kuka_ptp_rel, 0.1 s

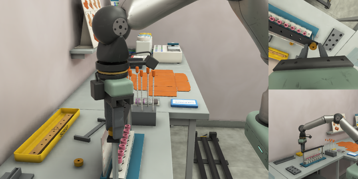R joints -29 39 8 73 -6 68 8, 550 343 177, 0 0 -100, -50 87 0, 36. Torso joints 533. Camera 451 895 442, 9 -95 -30, -100 -9 0

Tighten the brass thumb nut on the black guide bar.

PTP_REL {A1 1.47, A2 0.12, A3 2.44, A4 0.14, A5 -1.63, A6 0.06, A7 -10.44}
